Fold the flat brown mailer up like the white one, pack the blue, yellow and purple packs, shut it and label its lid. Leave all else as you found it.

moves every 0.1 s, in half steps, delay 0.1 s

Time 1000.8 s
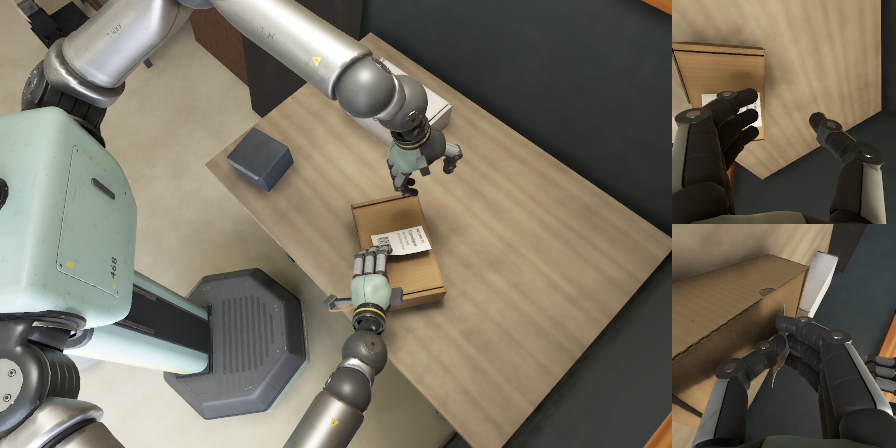C566 R499714323513543589471416545000t500494645i523501644m500507648r477504646e449650201 L524685349525597505595474518054t500537645i523465646m500465647r477465646e442595384

L508582438
L506588442
L502586456
L496582476e524566482
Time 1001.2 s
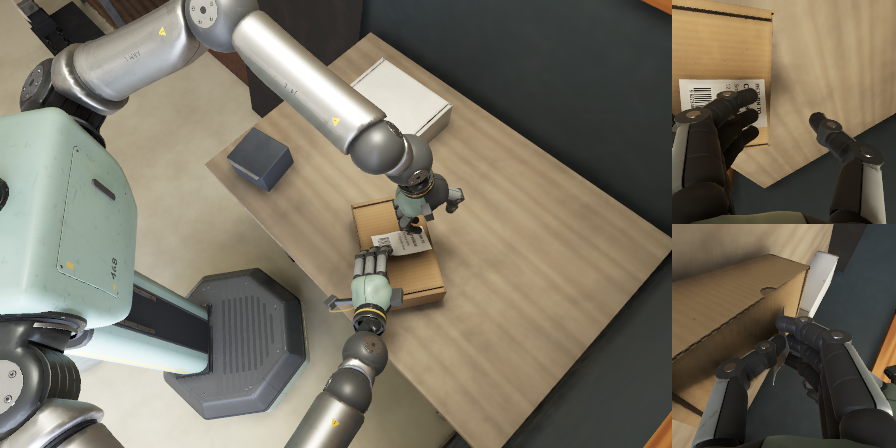C566 R499714323513543589471416545000t500494645i523501644m500507648r477504646e449650201 L525704336525597505595474518054t500537645i523465646m500465647r477465646e448607374

L494572494e520560494
L494552502
L494536502
L496524502
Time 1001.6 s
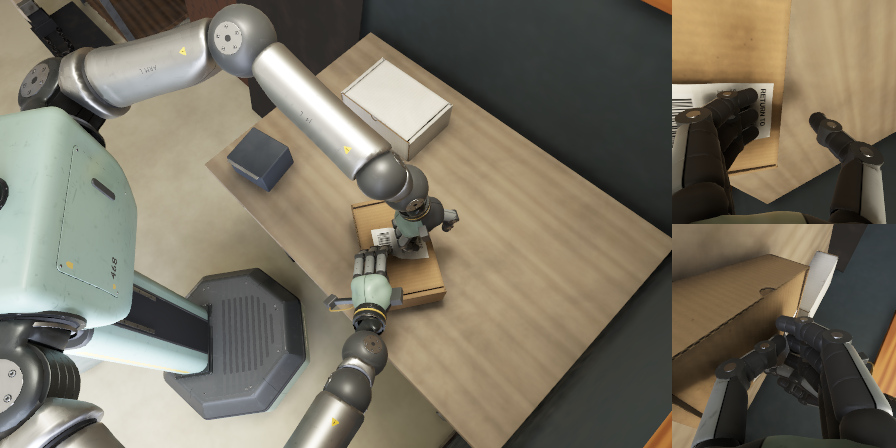C566 R499714324513543589471416545000t500494645i523501644m500507648r477504646e449650201 L524717335525597505595474518054t500537645i523465646m500465647r477465646e451616374

L496520502
hold
L498516502m500498501r500498501
Li500497501m500497501
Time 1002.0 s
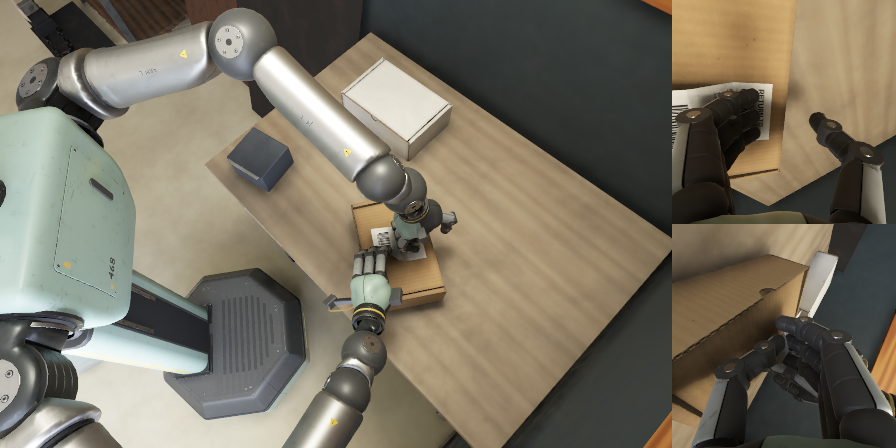C566 R499714323513543589471416545000t500493645i523501644m500507647r477503645e449650201 L524717335525597504595475518052t500537645i523467646m500467646r477467646e451617374

Li500497502m500496502r500496502
Rt500504498m500492496 L500516502502500498500i500496502
Rt500501499m500497499 Lm500495502r500495502
Rt500499500m500501500r500501500
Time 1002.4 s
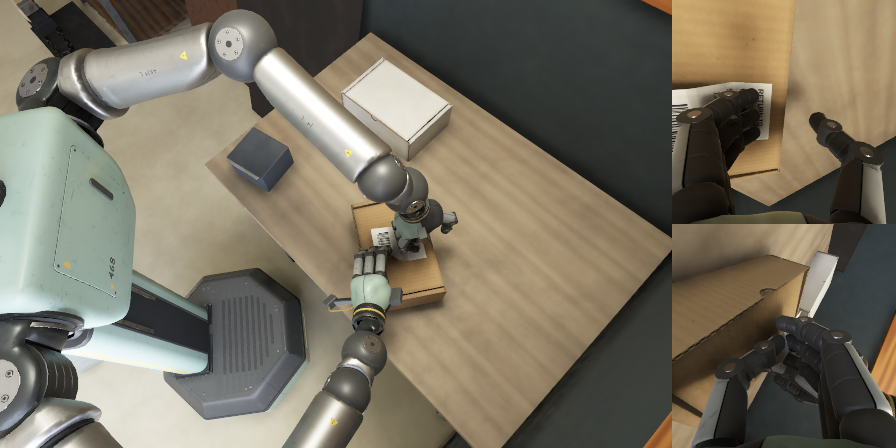C566 R498714323513543589471416545000t500493645i523501644m500507647r477503645e449650201 L524717335524597504595475518053t500537645i523466646m500466646r477466646e451617373

Ri500501500 Li500496502m500495502r500495502
Rt500499500i500502500m500501500r500502500 Li500496501m500494501
Rt500499500m500501500r500502500 Lr500495501
Rt500497500i500504500m500503500r500504500 Li500495501r500494501
